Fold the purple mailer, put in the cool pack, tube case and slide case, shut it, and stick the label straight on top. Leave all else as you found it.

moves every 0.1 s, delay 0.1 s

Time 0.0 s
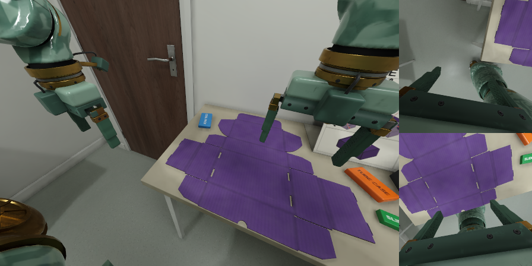C540 R544542295500600500587500451110e593495242 L437551312500600499587500451110e382488266 E529540

hold
L500500499 E490504
E465512
R500499499 E431524
R500499499 E402534
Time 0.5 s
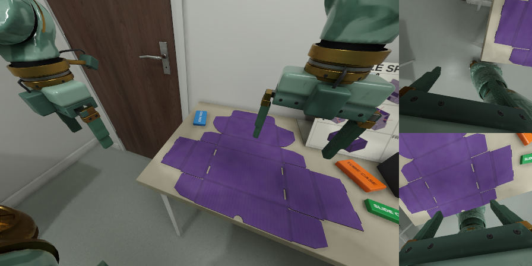C541 R539542298500600500591500458110e592494250 L431550308500600499591500458110e380488257 E525541

E388538
E394536
E420527
hold
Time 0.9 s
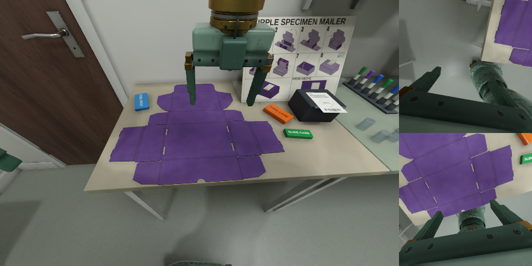C550 R506539312500600500600500501110e575491290 L404547273500600499600500501110e380485206 E500550

hold
hold
hold
hold
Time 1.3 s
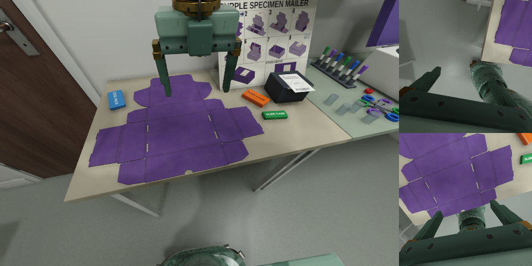C552 R497538313500600500599500512110e568491299 L400547263500600499599500512110e384484194 E493552

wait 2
B496500503
B485501514
B470501528
L499498496 B460502537
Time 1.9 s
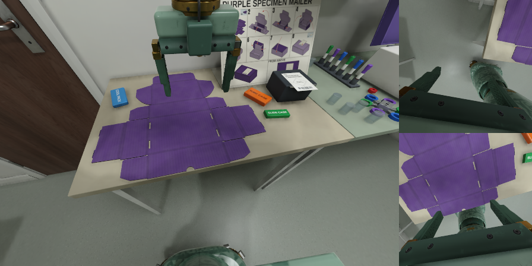C552 R497539313500600499599500512110e569491299 L400547263500600498599500512110e383484195 E493552

B462502536
B474501524
hold
hold
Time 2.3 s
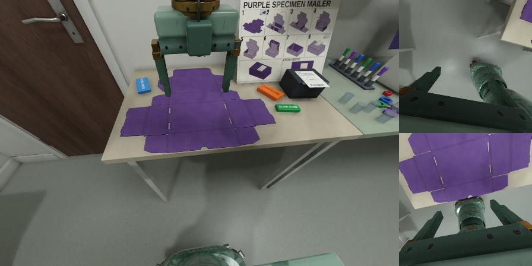C552 R497538313500600500599500512110e568491300 L400547264501600499599499512110e384484195 E493552

hold
hold
hold
hold
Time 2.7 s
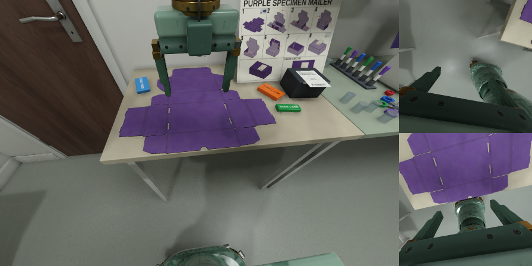C552 R497538313500600500599500512110e568491299 L400547264500600499599500512110e384484194 E493552

hold
R500497499 L500498499e503495499
R500490498e500492496 L500491498e511482497
R501482497501500500500e500483492 L501483498501500500500e516469496
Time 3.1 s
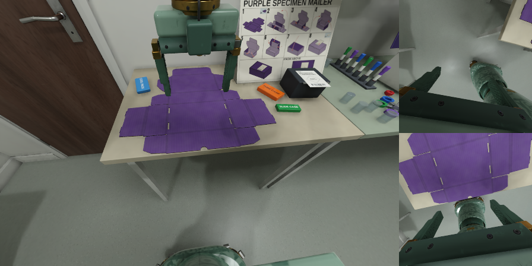C552 R497538313500600500599500512110e568491299 L400546264500600499599500512110e384484194 E493552

R501475497e499477490 L501476498e516463496
R500474498e498476489 L500473498e512465498
R500477500e498478491 L500475500e508469500
R500480501e498480492 L500479501e504472501
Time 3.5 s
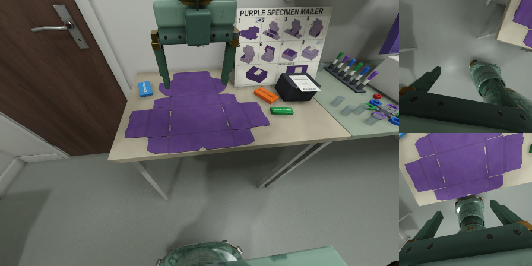C552 R497536317500600501599500512110e566491300 L400545268500600500599500512110e390478197 E493552

R500482501e498480493 L500482501e502474503
R500488501e498483494 L500487501500500500500e499476505
L500495501e499486505
R500500501499500500500
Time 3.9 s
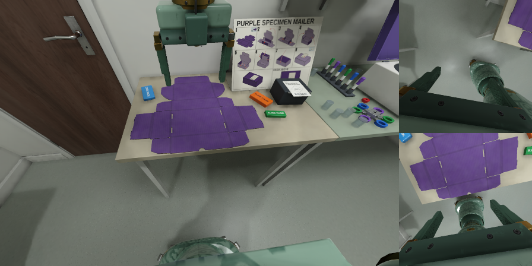C552 R496539322500600501599500512110e565492302 L399547273500600499599500512110e391476203 E493552

hold
R500499500 L500498500500500500500
hold
hold
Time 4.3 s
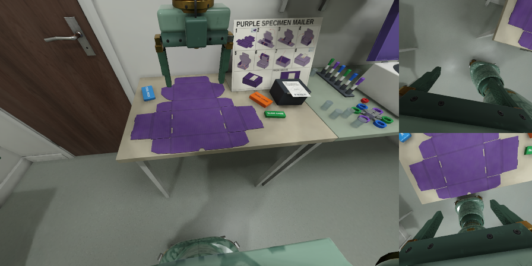C552 R496539323500600500599500512110e565491302 L399547273501600499599500512110e390475204 E493552

L499500500
L498500502501501499500
L496499504503501498500
L493498506505502497500e487513495
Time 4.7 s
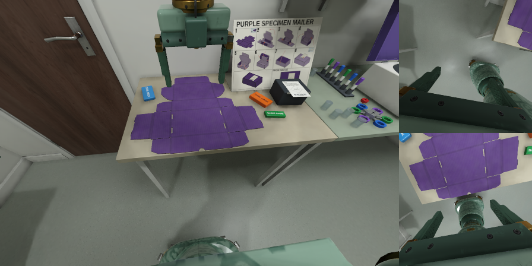C552 R496539323500600500599500512110e565491302 L398548274502600500599498511110e390475204 E493552

L490499508506503496500e482519494
L487500510507503495500e479523495
L485501513508503495500e478527496
L485503515509504494500e476531498
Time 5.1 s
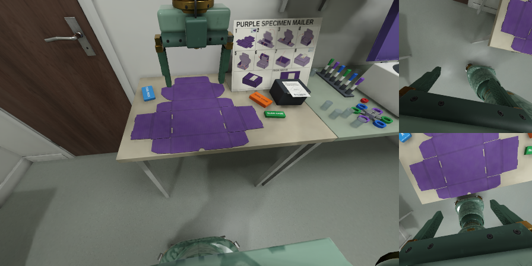C552 R496539323500600500599500512110e565491302 L394548278508599509599491507110e383483202 E493552

L484505518509506493500e475536500
L484507520510506493500e474541503
L485511523510507493500e475545507
L487514527511508493500e476549513
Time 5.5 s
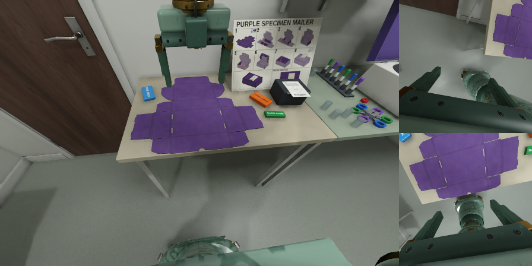C552 R496539323500600500599500512110e565491302 L387551286520596522598480497110e372498202 E493552

L490518530510509494500e478553519
L494520535510510494500e482552525
L501523539510511494500e486553532
L508524543510512495500e492551539
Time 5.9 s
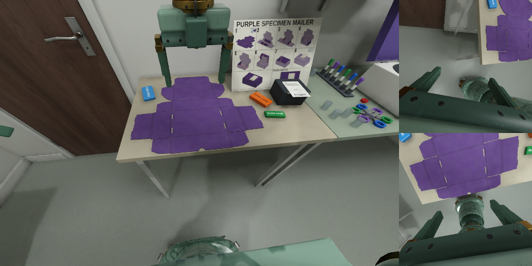C552 R496539323500600500599500512110e565491302 L383559300534589531594472479110e363520210 E493552

L517523547509514497500e497546546
L525523549508515498500e504544552
L535519552508516499500e510538556
L543518551508517501500e517532559
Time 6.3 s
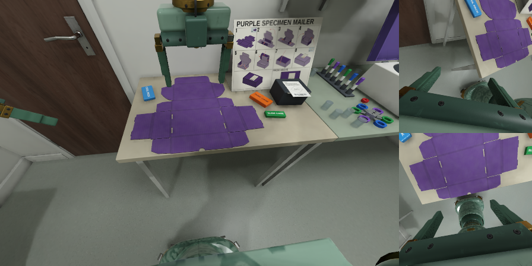C552 R496539322500600500599500512110e565491301 L392569320545583533585471456110e361541229 E493552

L551513551509519503500e523524561
L558509550508520504500e529517561
L565506545507519503500e534512560
L570503539506517501500e538509554
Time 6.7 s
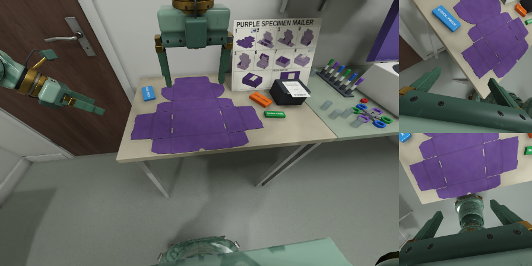C552 R496539323500600500599500512110e565491302 L414575342551581527569480431110e371552256 E493552

L573501533505517499500e541506550
L575499527504517500500e544501546
L573498521504516501500e545498540
L571496515505515502500e545495534
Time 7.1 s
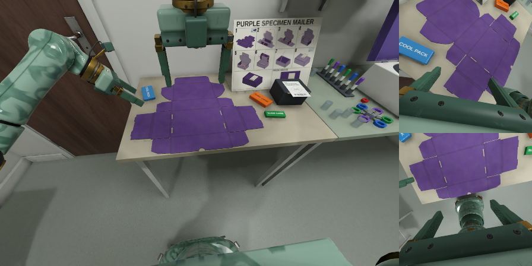C552 R496539322500600500599500512110e565491301 L445576355557580518549485414110e388553278 E493552

L567495510505515503500e544493529
L562495506505514503500e541492524
L557495502504512503500
L550495499504510503500
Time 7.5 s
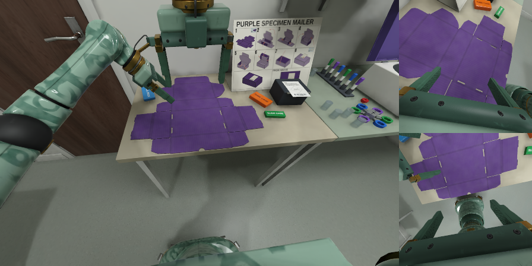C552 R496539322500600500599500512110e564491301 L473574360556582511529492405110e408550291 E493552

L543495498504509503500
L537496497503508503500
L529496497503507503500
L521497497502505502500
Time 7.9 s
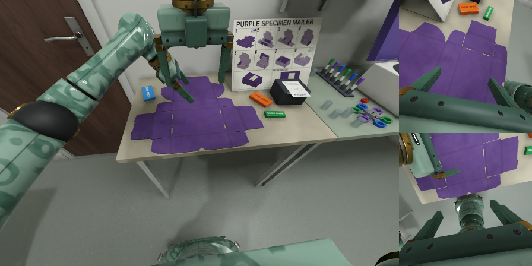C552 R496539322500600500599500512110e565491301 L491573359554584507517498401110e422547296 E493552

L514498497502503501500
L507499498
L503499499500501500500
hold
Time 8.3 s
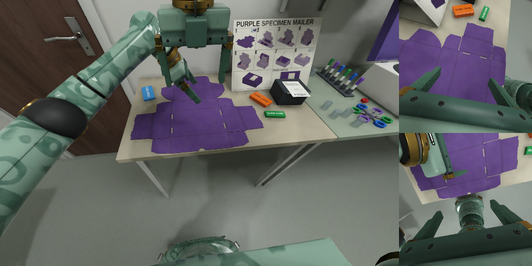C552 R496539322500600500599500512110e565491302 L496572358552585507512500401110e427546298 E493552

hold
hold
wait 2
L499499498
hold
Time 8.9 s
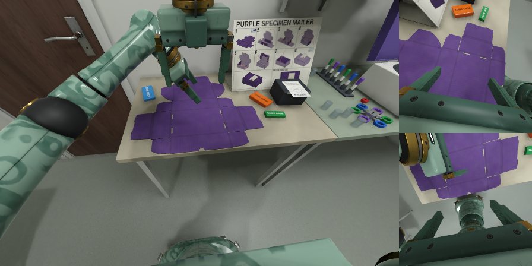C552 R496539322500600500599500512110e565491302 L496572358553585506512500401110e427546298 E493552

L500499499
hold
hold
hold
hold
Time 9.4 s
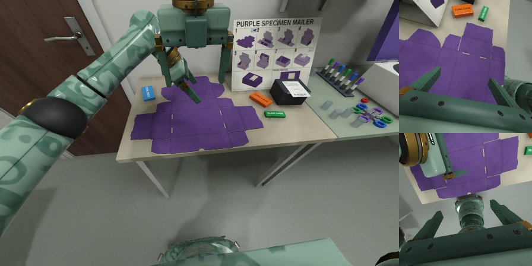C552 R496539322500600500599500512110e565491302 L496572358553585506512500401110e427546298 E493552

R498501497499500501500
R496503494498501503500e501501501
R493505491496501504500e500501501
R490506488495502505500e501502501
R487508485493503506500e501504502
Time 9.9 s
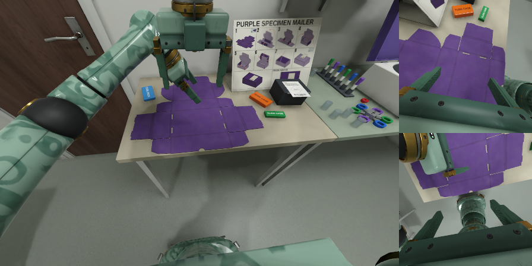C552 R494541321497600497599504511110e565492302 L496572358553585506512500401110e427546298 E493552

R485509482490504508500e503504502
R482509478488506509500e502505503
R480508475487508510500e502505503
R477506472484510511500e504506503
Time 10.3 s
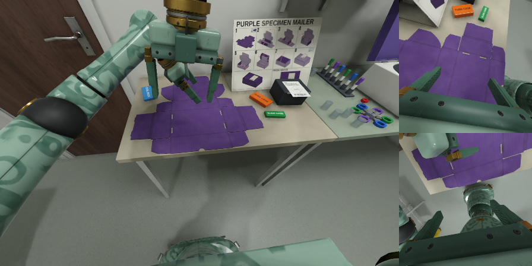C552 R488544313485598484599515503110e565493303 L496572358553585506512500401110e427546298 E493552

R475504470481512512500e504506503
R473501469479515512500e504508504
R471498469476518511500e504510505
R470494471473521510500e503510505
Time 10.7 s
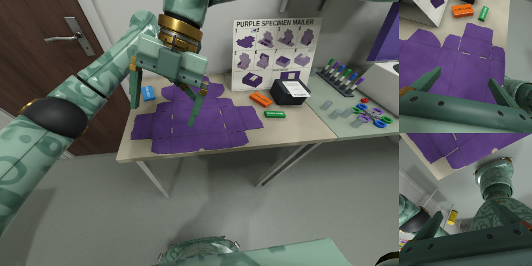C552 R477547301466587464594529480110e566496304 L496572358553585506512500401110e427546298 E493552

R470490474470525509500e505509504
R470487480467528507500e504509504
R470486488464531505500e506510504
R471486496462533502500e506510504
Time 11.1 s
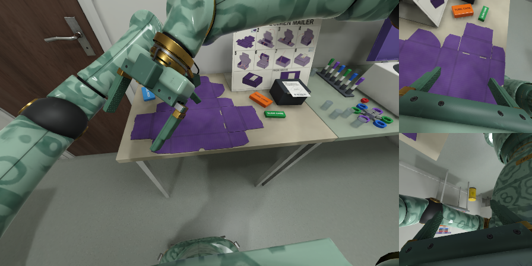C552 R464543290441562448576522439110e567499306 L496572358553585506512500401110e427546298 E493552

R473489504460536499500e505511504
R475492513458538496500e503509503
R479499521456540493500e503508503 Le501499500
R484504526456542490500
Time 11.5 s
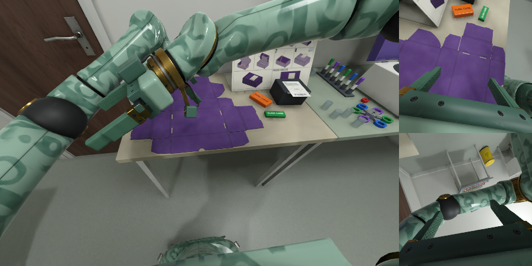C552 R453539292416534458534474410110e569503307 L496572358553585506512500401110e427546298 E493552

R491511528456543489500
R498515527458542488500
R505520525460542487500
R512523521462541487500
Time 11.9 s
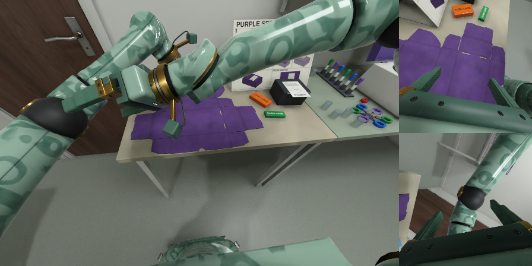C552 R448543303406533493477422442110e569504308 L496572358553585506512500401110e427546298 E493552

R520526517465541488500
R527528512469541488500
R534529507473540487500e495493497
R539528502477539486500e495492497
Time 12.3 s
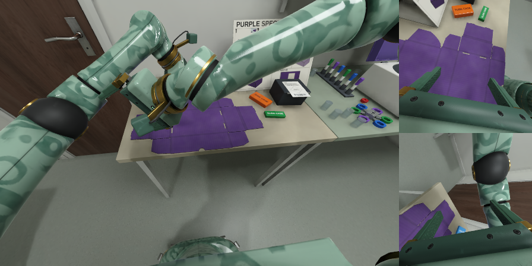C552 R456554311419554524447416511110e568502307 L496572358553585506512500401110e427546298 E493552

R543526499481537486500e495492497
R545522496485535487500e496492497
R545517494489532487500e495495498
R545514493492529487500e496495498
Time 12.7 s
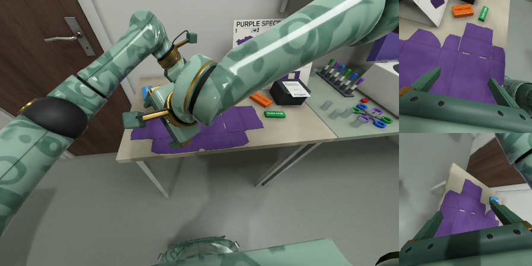C552 R473565311450577540453437562110e567499306 L496572358553585506512500401110e427546298 E493552

R543509492495527488500e495493497
R541506492497524488500e494494497
R537502492499521489500e495495498
R533500493501517490500e495496498
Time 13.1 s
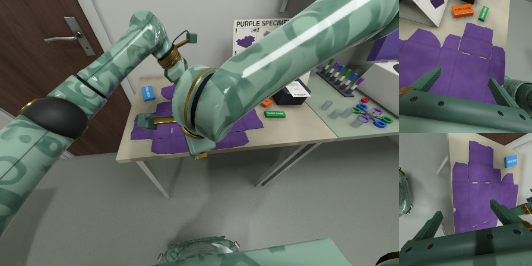C552 R491570309481587546473450582110e566497305 L496572358553585506512500401110e427546298 E493552

R529498494502514491500e496496498
R525497495502512493500e497497498
R519496496502510494500e499498500
R514497496502507495500e498498500
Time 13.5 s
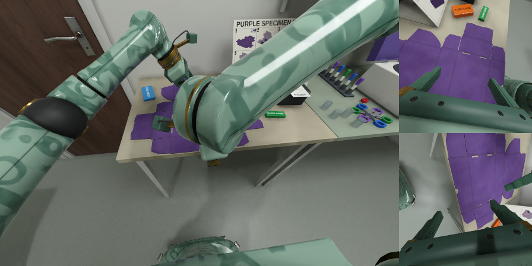C552 R504570306503587549485451586110e565496304 L496572358553585506512500401110e427546298 E493552

R510498497502504496500e497497499
R506498499501503498500e499498499
R503498499
hold
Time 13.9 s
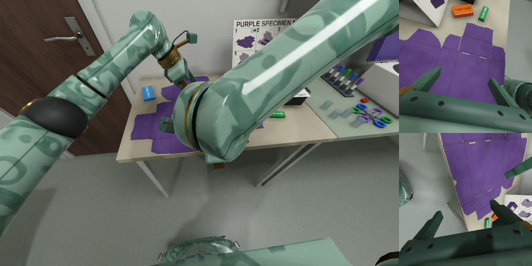C552 R509569305511585551489450586110e564496304 L496572358553585506512500401110e427546298 E493552

hold
hold
hold
R500508499500500500460 L501519499500500500460
R500516499500500500460 L501539499501500500460
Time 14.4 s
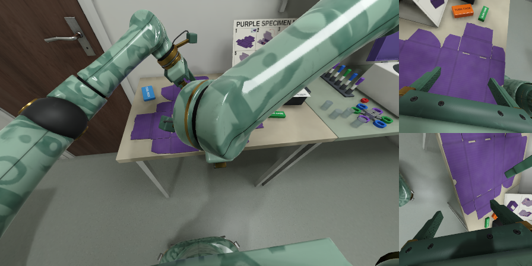C552 R509569305511585551490450586110e564496304 L496572358553585506512500401109e427546298 E493552

R500520500500500500460 L501550500501500500460
R501519500501500500470 L501547500500499500460
R501519499 L502541499500499500460
R501519498 L501534499500500500460
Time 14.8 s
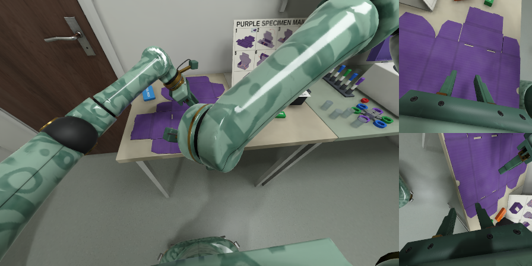C552 R509578305511585551490450586045e562500307 L497593358553585506512500401029e427557295 E493552

R500519499e496517507 L500525499
R500518499 L500516498
R501518499 L502507490e491505497
R501519500 L502507481
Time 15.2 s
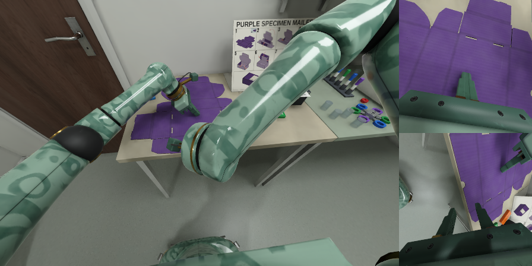C552 R509586305511585551490450586045e559507310 L497601358553584507512500401000e428562294 E493552

R500519500 L503507476
R500517500500499500500 L503507475
R501511499 L503507482
hold
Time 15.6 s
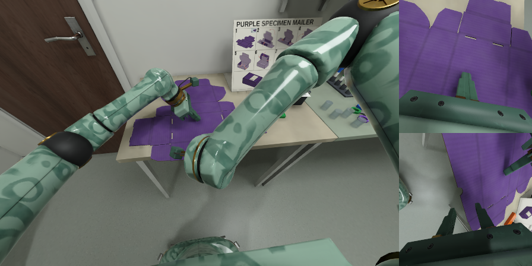C552 R510594305511585551489450586045e557513312 L498601349553584508513501401000e421564291 E493552

R500500500
hold
R500502501
R501514505
R501525510
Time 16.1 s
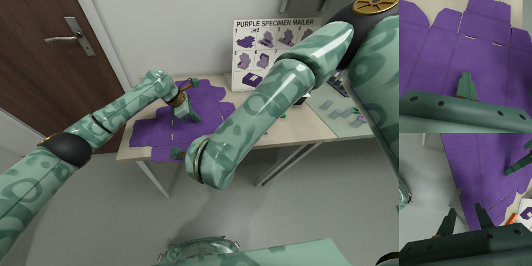C552 R510595306511585551489450586045e557514312 L498601349553584508513501401000e421565291 E493552

R499518517500499502500
R497503522499498504500e526515502
R498489518496496507500
R499481512492494510500
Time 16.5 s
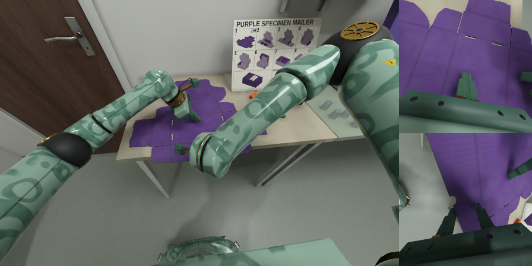C552 R509601313507586550489451587046e562522314 L498601349553584508513501401000e421565291 E493552

R499479513490494512500
R499481516489494512500
R498484518488495511500 L501507497
R497488519487496510500
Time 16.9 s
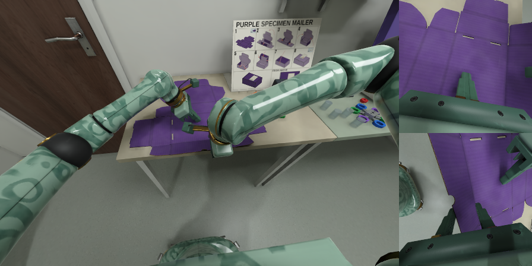C552 R509593317489593534488464593046e582524311 L498601349553584508513501401000e421565291 E493552

R496493518486498509500
R496496516485498509500
R495499514485498508500
R494506512485499508500
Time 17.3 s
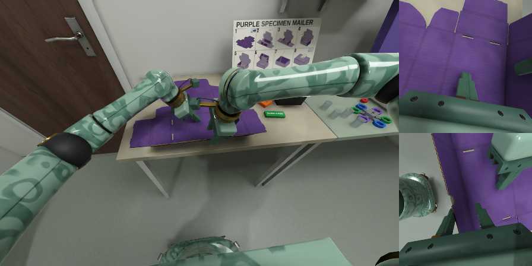C552 R507590323475596513487484598046e591528307 L498601349553584508513501401000e421565291 E493552

R495518507487500507500
R498528503491500506500
R500528500495500504500
R500520498
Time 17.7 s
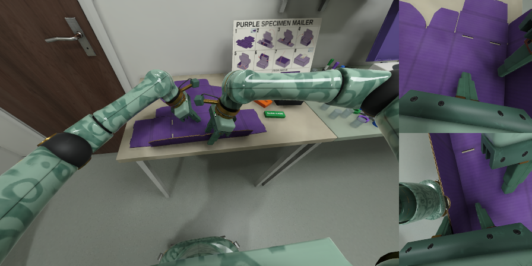C552 R506598326467594497487499599045e593536307 L498601349553584508513501401000e421565291 E493552

R499510498
hold
hold
R501505499498499499460 L496495499499500501540
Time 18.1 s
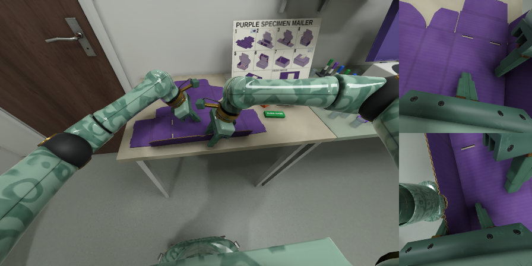C552 R506600326465594498487498599046e594539307 L498601349553584508513501401000e421565291 E493552

R502501499498498499460 L490484501498500500540
R501501498497498499467 L479475502495495497540
R500501497 L471474500492490493540
L466475499491488491540
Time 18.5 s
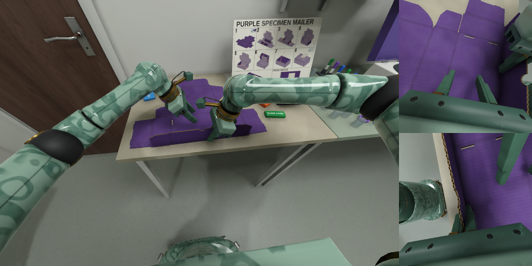C552 R507599326466594497486498599003e594538306 L491594349555583507518496402063e417562291 E493552

R499500497 L466477499490488491532
R498498497498499504500 L466477500489487491500
R497495498498499508500 L466477500489487491500
R496492498497499513500 L466477500490487491500
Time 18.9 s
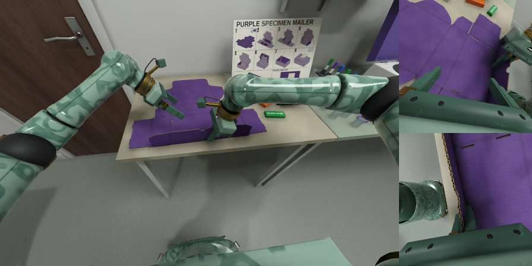C552 R507598326463593495485499599003e594539306 L477584349565576506534478409110e405560287 E493552

R495490498496499515500 L466478500490487490500
R490492499497497514500 L465481500490487490500
R485495499497496511500 L465485501490488491500
R480498499498495508500 L465489501490488491500
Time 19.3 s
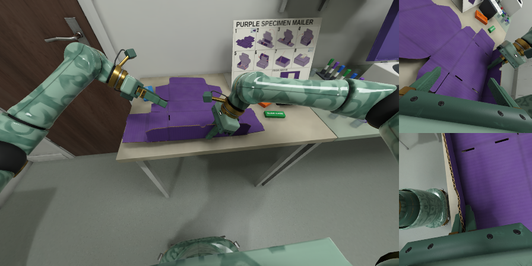C552 R504595326451587492482499598003e598542303 L462576349573568510547460421110e394557281 E493552

R477499499498494506500 L466491501489487491500
R476500499498493504500 L466492501489487491500
R476500499498492504500 L465491501490487491500
R477500499498493504500 L466493501491487491500
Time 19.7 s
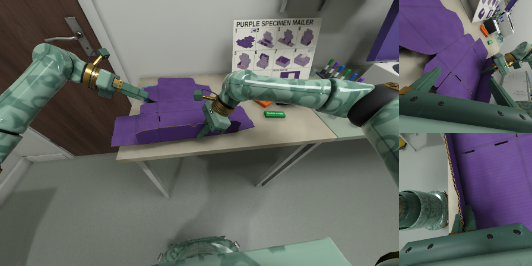C552 R496594326449585487474499597003e592544306 L447572350579559514554442439110e386556275 E493552

R479500499499494504500 L468495502491487490500
R486500498499496503500 L473502506492486490500
L478509509494485490500
L481513510495485491500
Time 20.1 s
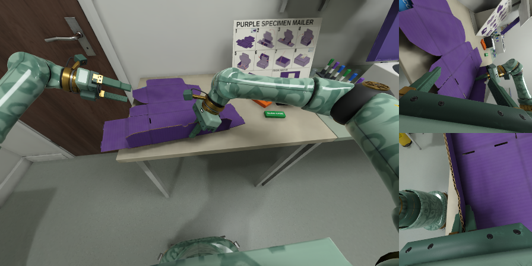C552 R489594326449584484468499595003e585545309 L435571352583550524555428458110e381557268 E493552

L483515511495486491500
L492523515496489493500
L505531518498493496500
L523525521
